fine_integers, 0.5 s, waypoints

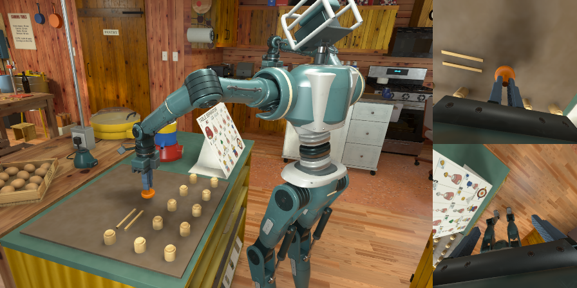R 395 -131 376, 0 0 -100, 0 -100 0, 110. L 218 616 82, 0 0 -100, 63 -77 0, 12. Base. Camera -599 882 566, 77 -53 -36, -56 -83 3
39507,-13077,37596,31414,-3,2,11000,21780,61568,8157,-29568,-10569,-37,1197,0,0,0

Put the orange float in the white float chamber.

39547,-13075,37579,31413,2,-4,11000,35848,52684,17137,-29561,-10574,-3,995,-4,4,0
